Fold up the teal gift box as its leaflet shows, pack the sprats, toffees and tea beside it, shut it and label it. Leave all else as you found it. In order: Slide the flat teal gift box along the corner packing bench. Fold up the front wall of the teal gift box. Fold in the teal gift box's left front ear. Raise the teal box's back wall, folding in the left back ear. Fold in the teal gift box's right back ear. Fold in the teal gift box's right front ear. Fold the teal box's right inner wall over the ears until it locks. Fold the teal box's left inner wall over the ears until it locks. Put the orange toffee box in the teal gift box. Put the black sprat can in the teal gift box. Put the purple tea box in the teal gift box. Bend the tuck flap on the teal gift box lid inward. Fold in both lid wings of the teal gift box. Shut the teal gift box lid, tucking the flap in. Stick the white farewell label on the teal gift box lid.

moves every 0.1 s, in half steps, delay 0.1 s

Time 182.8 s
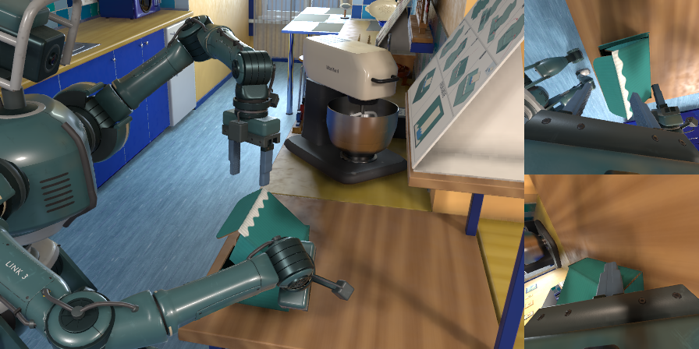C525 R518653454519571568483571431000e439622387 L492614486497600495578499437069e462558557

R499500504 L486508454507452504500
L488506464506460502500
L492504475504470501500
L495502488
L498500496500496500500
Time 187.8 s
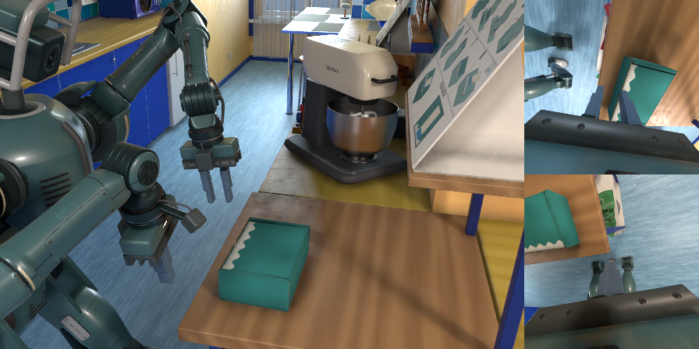C525 R457627423513598515479518404000e409599358 L476629497519598495595480477024e452550566

R400468482476500506500 L455474598497496482500e447558630
R423474486481500505500 L465480580497496485500e460570607
R450484492487498503500 L476486558499498489500e474564575
R475492495495498503500 L489492529501500493500
L497498510
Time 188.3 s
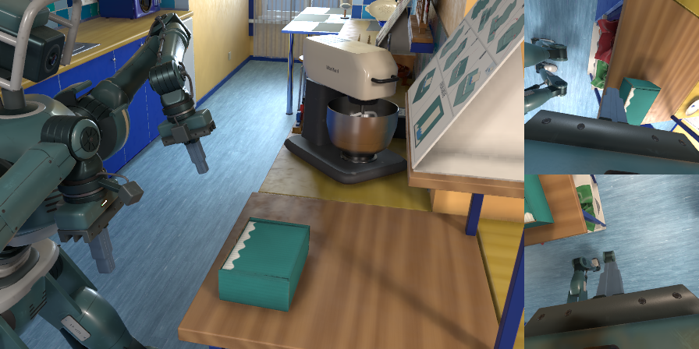C525 R437621419511599498480500402000e402593356 L466624518533594492592466481000e439563595

hold
hold
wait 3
R500500503
hold
hold
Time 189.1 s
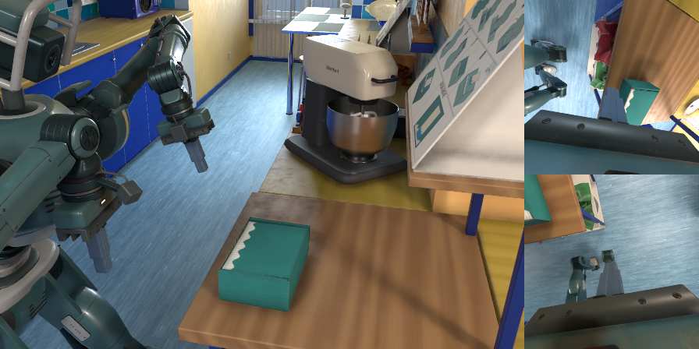C525 R437621419510599498480500402000e403592356 L466624519534594493592465480000e438565597

hold
hold
B500502500
B500503499
B500505499
B499507499
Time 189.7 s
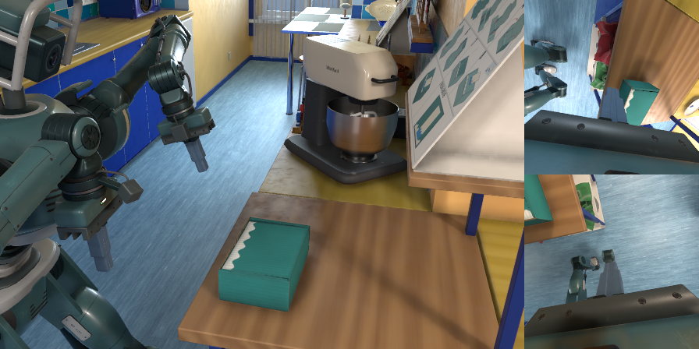C525 R437621420510599498479500402000e403592357 L466624519534594493592465480000e439565597

B499509498
B499511498
B499512498
B499514497
B499515496
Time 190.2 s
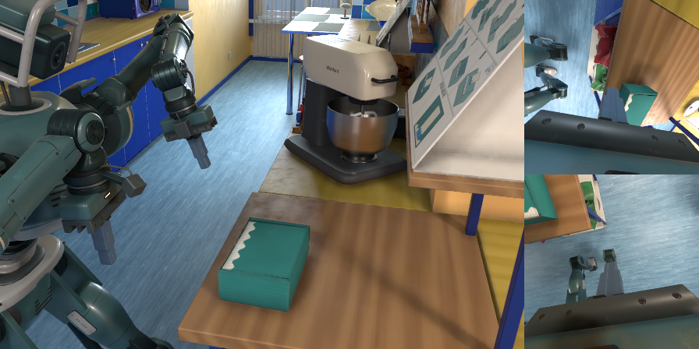C525 R437621425510599498479500402000e403592361 L467624524534594493592465479000e440565602

B499517496
B499519497
B498520496
B498522496
B498523495
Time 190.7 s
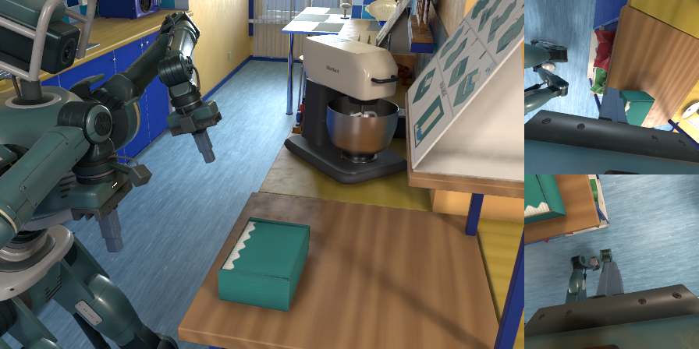C525 R438621434510599498477500403000e402592370 L469624533534594492591465478000e443565610

B499525495
B498526495
B498528495
B498529494
B498530494
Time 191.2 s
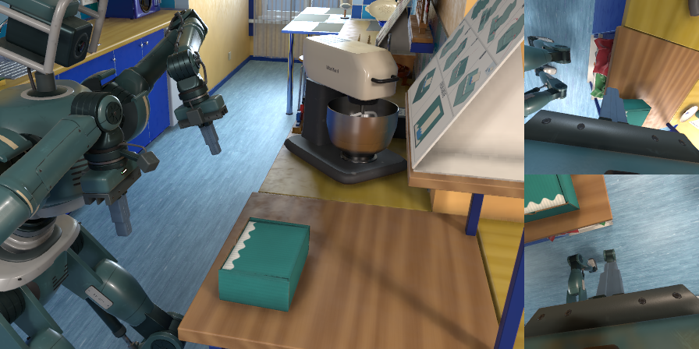C525 R439621447510599498476500403000e402592383 L472623545534594491591465476000e447565623

B498531494
B498532493
B498533493
B497534493
B497536493
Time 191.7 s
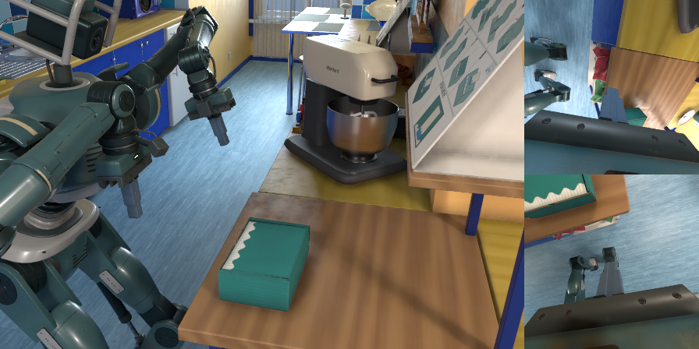C525 R440621462510599497473500404000e402592400 L476624559533594491590465474000e453565638

B497537493
B498537493
B498537492
B497538492
B497540492
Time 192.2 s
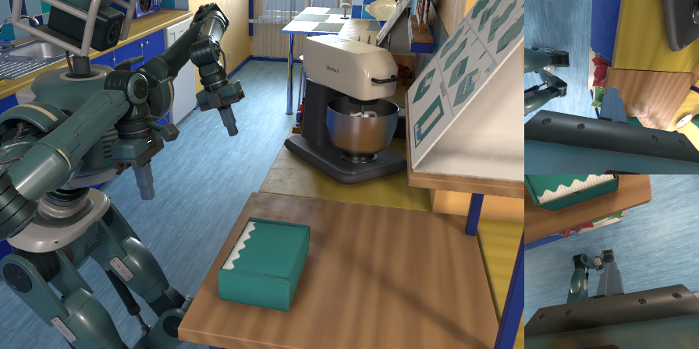C525 R443621480510599497470500404000e403592419 L481624576533594490589465472000e460565655

B497540492
B497540492
B497541492
B497541492
B497541492
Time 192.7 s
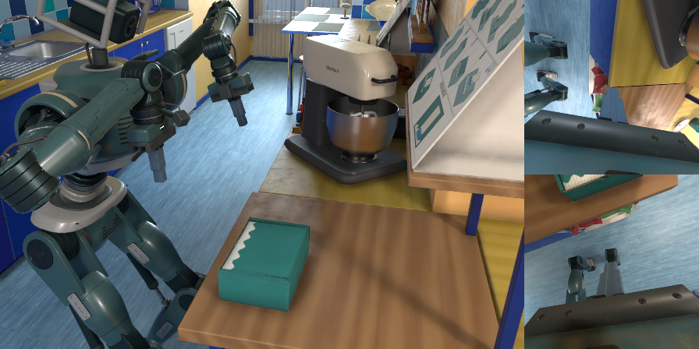C525 R445621500510599497468500405000e404592439 L487623595533594489589465469000e468565674

B498541492
B498541491
B497541491
B497542492
B497541492
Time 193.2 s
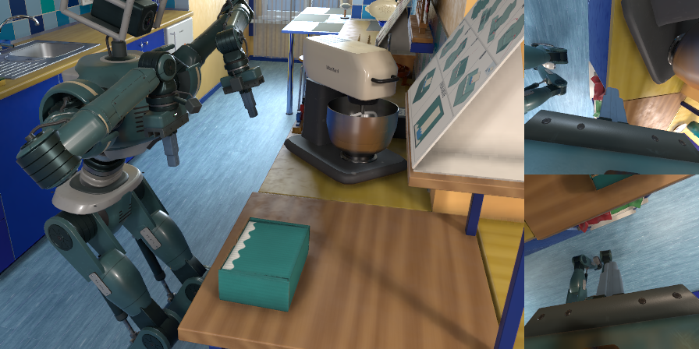C525 R449621520510599496465500406000e406592461 L494624614532594488587465466000e478565693

B497541492
B497540492
B497540492
B497540492
B497540492
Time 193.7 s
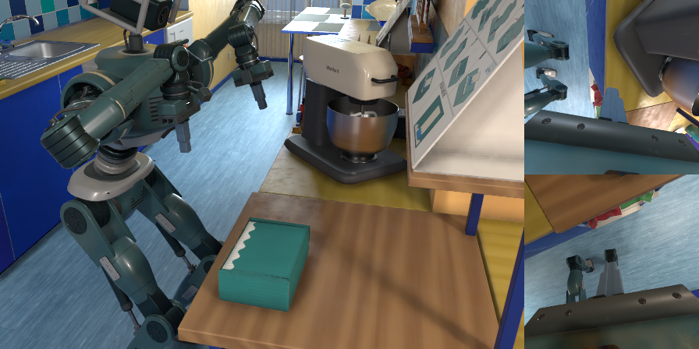C525 R453621540510599496462500408000e408592482 L501624632532594487586465463000e487565712

B498539492
B498538492
B497537492
B497537493
B497536493
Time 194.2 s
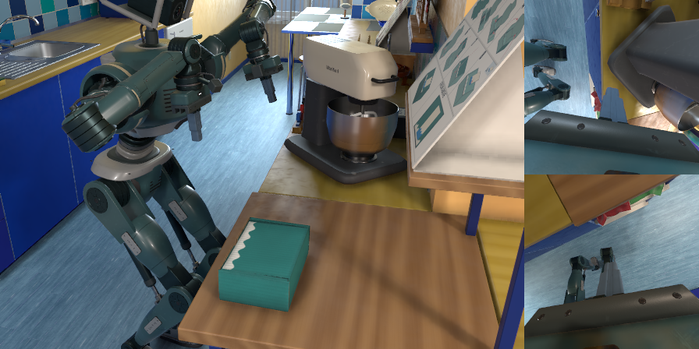C525 R458621558509599496459500409000e411592501 L508624649531594486585465461000e497565729

B498534493
B498533493
B498533494
B498532494
B498531494
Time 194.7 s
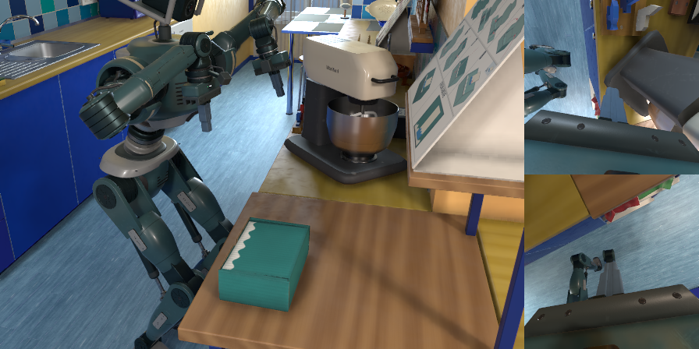C525 R463621574509599496457500410000e414592519 L515624663531594485584465459000e506565744

B498529494
B498527494
B498526495
B498525495
B498524495
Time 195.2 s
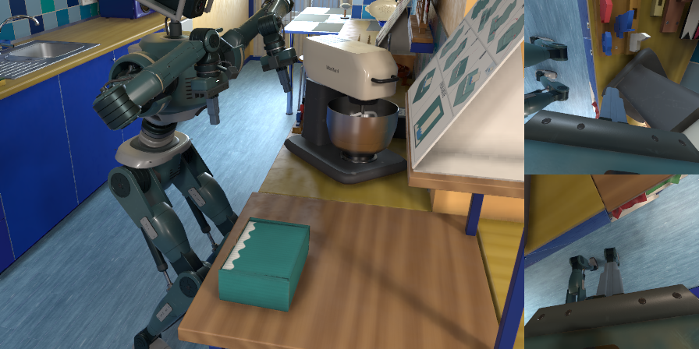C525 R467621587509599495455500411000e417592534 L521624675531594484583465457000e514565757

B498522495
B498521496
B499519496
B499518497
B499516497
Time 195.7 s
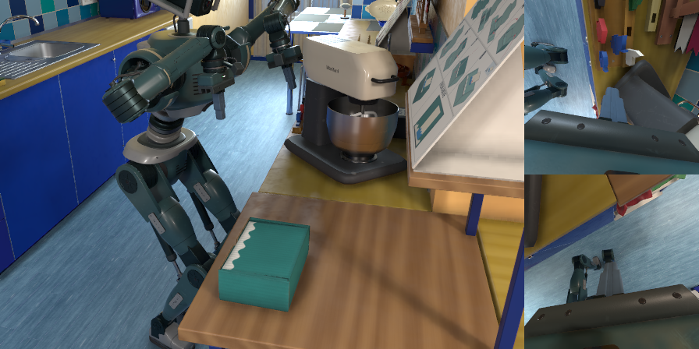C525 R470621597509599495453500412000e419592545 L525624684531594484583465456000e520565766

B499514497
B499512497
B499510498
B499509498
B499507499
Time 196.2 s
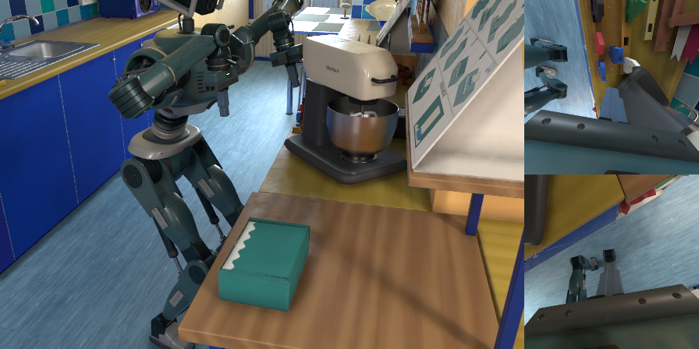C525 R472621603509599495453500412000e421592551 L528624690530594483582465455000e524565772

B500506499
B500504499
hold
hold
hold
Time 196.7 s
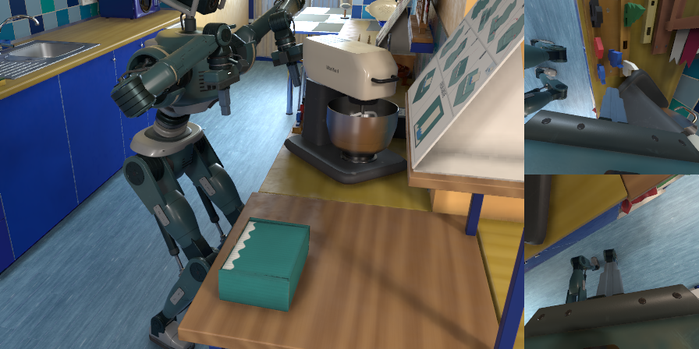C525 R472621605509599495452500412000e422592554 L529624692530594483582465455000e525565774

hold
hold
L520490511500492500510
L543480523500480500512
L570470537498470499500e497534529
L590462546500464497511e503542528
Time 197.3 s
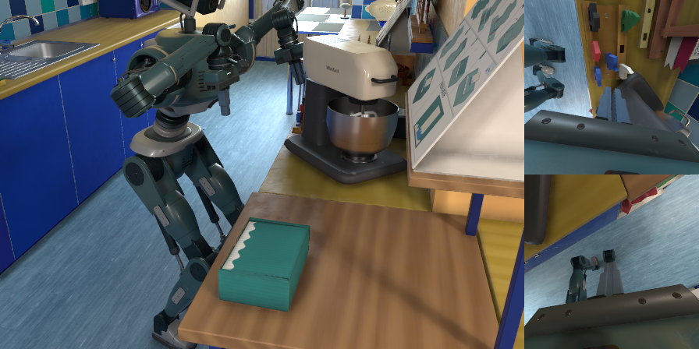C525 R472621605509599495452500412000e422592554 L533621694531594485585465460009e524566776

L601462542500470497500e505538519
L605468533501482498510e505522509
L610472524500492500500e506508499
L611476514500498500511
L612482494
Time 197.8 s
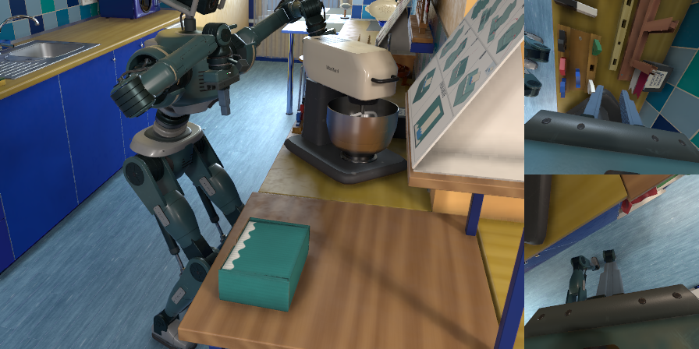C525 R472621605509599495452500412000e422592554 L560613704534594492591465480030e525574781

L610490474501500498508
L604502456502500501500
L596512444500502503503e539476418
L585524435500502503500e537482411
L573534433500500503500e537494411
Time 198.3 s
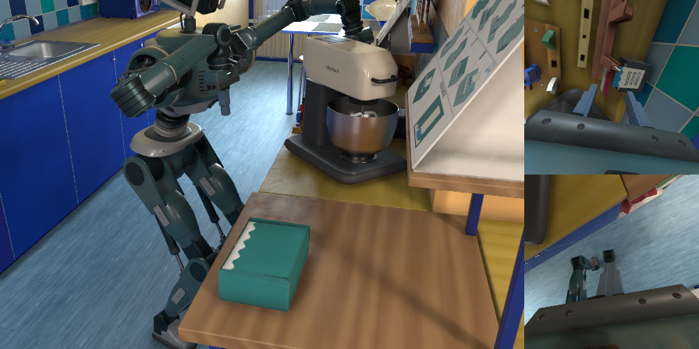C525 R472621605509599495452500412000e422592554 L588612698531595493592468480050e534570766

L556544442502500504500
L541550456502500504500
L527544470500500503500
L518532481499500502500
L508516491
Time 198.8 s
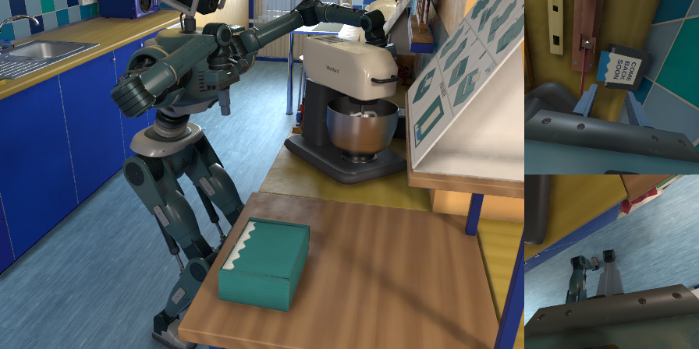C525 R472621605509599495452500412000e422592554 L602623685527596495594472480050e542571748

hold
hold
hold
L503504500500502500514
L507510498500502503528
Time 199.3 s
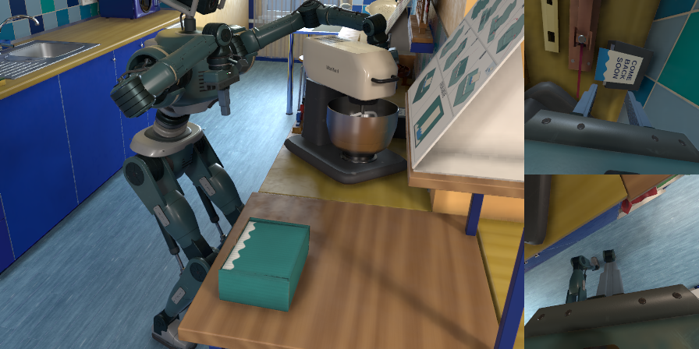C525 R472621605509599495452500412000e422592554 L603625684527596494594472480050e542572747

L513518497
L514524496500500503529
L515524497500500503500
L514526496502500504522
L514526496502500504500
